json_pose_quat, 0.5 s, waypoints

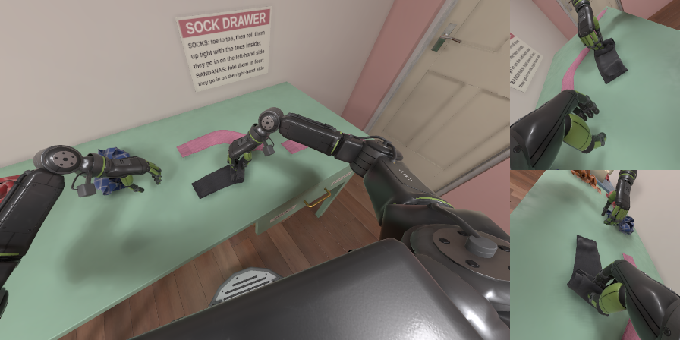R 498 -98 218, 0 -1 -100, 24 97 -1, 4, tips 17 43 122, 19 63 126, 4 60 125, -13 56 122, -28 57 110. L 507 225 232, 1 0 -100, -39 92 0, 38, tips 15 -20 124, 21 -73 125, 4 -73 126, -12 -73 122, -28 -76 109. Base. Head -18 52. Camera 95 -23 723, 58 -19 -79, -31 -95 0
{"right": {"position": [0.498, -0.098, 0.218], "rotation": [0.002, -0.122, -0.993, 0.004], "gripper": 0.004, "thumb": [0.017, 0.043, 0.122], "index": [0.019, 0.063, 0.126], "middle": [0.004, 0.060, 0.125], "ring": [-0.013, 0.056, 0.122], "little": [-0.028, 0.057, 0.110]}, "left": {"position": [0.507, 0.225, 0.232], "rotation": [0.005, -0.199, 0.980, -0.001], "gripper": 0.038, "thumb": [0.015, -0.020, 0.124], "index": [0.021, -0.073, 0.125], "middle": [0.004, -0.073, 0.126], "ring": [-0.012, -0.073, 0.122], "little": [-0.028, -0.076, 0.109]}, "base": [0.000, 0.000, 0.000], "head": [-0.313, 0.908]}

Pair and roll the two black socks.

{"right": {"position": [0.499, -0.079, 0.236], "rotation": [0.006, -0.044, -0.987, 0.154], "gripper": 0.000, "thumb": [0.019, 0.067, 0.109], "index": [0.020, 0.042, 0.118], "middle": [0.005, 0.051, 0.121], "ring": [-0.013, 0.055, 0.122]}, "left": {"thumb": [0.015, -0.021, 0.124], "middle": [0.004, -0.074, 0.125]}}
